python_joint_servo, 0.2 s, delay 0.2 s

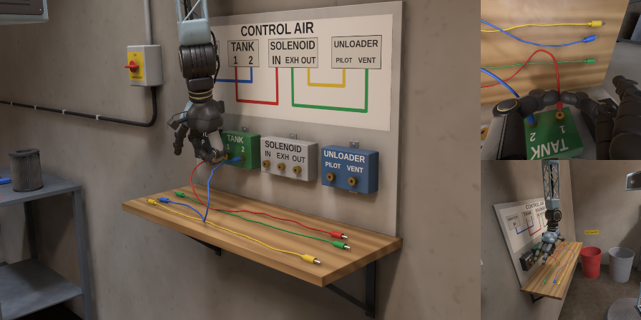R joints 16 64 1 111 -55 -13 -25, 666 -115 126, 26 12 -96, 39 89 22, 0, tips 0 -15 159, 30 101 173, 0 8 160, -30 101 173. Torso joints 862. Camera -527 -886 433, 85 48 -21, 48 -88 -3
arm.servo_j([0.284, 1.110, 0.013, 1.935, -0.963, -0.222, -0.440])
arm.gripper.move(0.000)
arm.move_thumb(0.000, -0.015, 0.159)
arm.move_index(0.030, 0.101, 0.173)
arm.move_middle(0.000, 0.008, 0.160)
arm.move_ring(-0.030, 0.101, 0.173)
torso.move(0.862)

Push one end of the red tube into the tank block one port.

arm.servo_j([0.351, 1.117, 0.087, 1.894, -1.027, -0.143, -0.414])
arm.move_thumb(0.000, -0.011, 0.156)
arm.move_index(0.030, 0.102, 0.172)
arm.move_middle(0.000, 0.003, 0.157)
arm.move_ring(-0.030, 0.103, 0.173)
